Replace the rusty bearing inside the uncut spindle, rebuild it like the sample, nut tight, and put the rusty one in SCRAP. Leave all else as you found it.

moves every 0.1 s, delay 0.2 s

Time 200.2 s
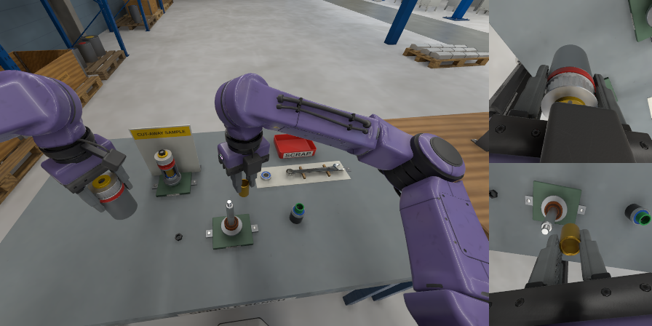C546 R503595324500600500588500547025e582565311 L430589311500600500551500586055e381536243 E493546

R532542514
R519554509
R508563503e508545493
R503565501e505548492
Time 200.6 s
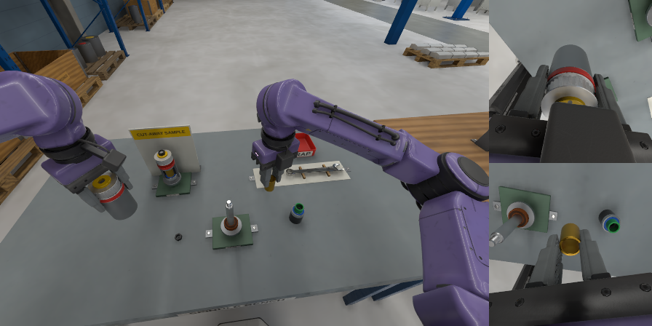C546 R519603332499600500589501547025e595573307 L430589311500600500551500586055e380536243 E493546

R501564499e502546491
R501558499e501540490
R501547499
R500535499
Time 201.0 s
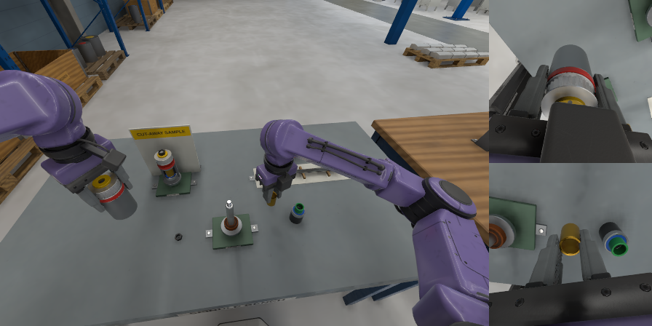C546 R521624333500600499588500547025e598588304 L430589311500600500551500586055e381536243 E493546

R500524499
R500516499
R500509499
R501504500500500500522
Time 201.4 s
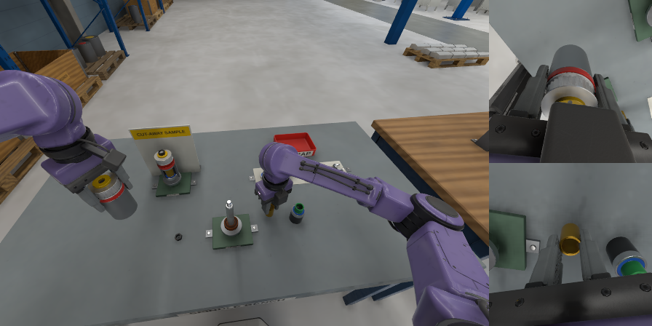C546 R521638332500600500588500547025e598597301 L430589311500600500551500586055e380536243 E493546

hold
hold
hold
R500499499
